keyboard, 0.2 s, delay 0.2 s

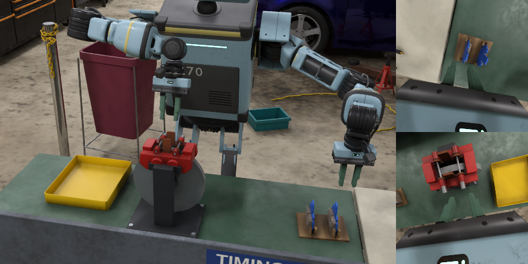R -76 626 1309, -7 94 -33, -98 -1 19, 32. L 459 752 1151, -1 100 1, -100 -1 10, 26. Base. Camera 932, 1 46 89, 100 -2 0

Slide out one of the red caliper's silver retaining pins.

R> a1 f4 s3
